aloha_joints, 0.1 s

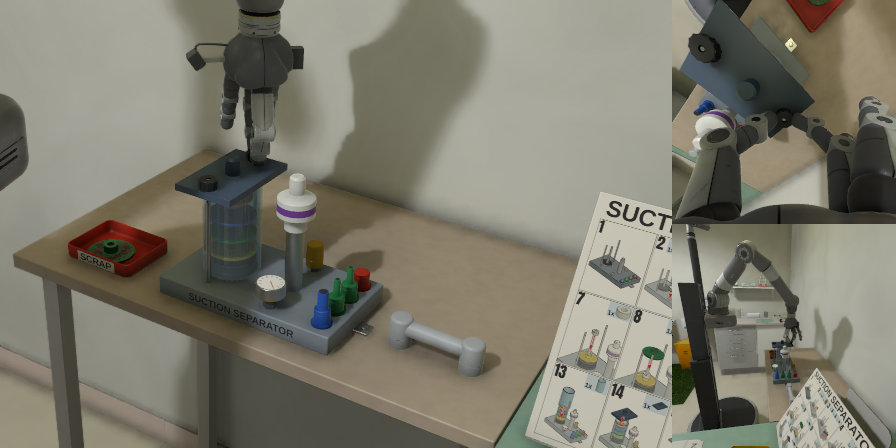R joints 57 41 35 109 -48 48 -40, 511 -250 210, 0 0 -100, 89 45 0, 17, tips 0 -21 175, 30 105 172, 0 19 177, -30 95 176. Torso joints 929. Base. Camera -741 -644 782, 86 18 -47, 24 -97 6
[1.001, 0.724, 0.619, 1.906, -0.844, 0.834, -0.699, 0.11, 0.000, -0.021, 0.175, 0.030, 0.105, 0.172, 0.000, 0.019, 0.177, -0.030, 0.095, 0.176, 0.929, 0.000, 0.000, 0.000]

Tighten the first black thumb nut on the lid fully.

[0.989, 0.717, 0.602, 1.906, -0.822, 0.829, -0.626, 0.02, 0.000, 0.002, 0.164, 0.030, 0.104, 0.172, 0.000, -0.018, 0.157, -0.030, 0.095, 0.176, 0.929, 0.000, 0.000, 0.000]
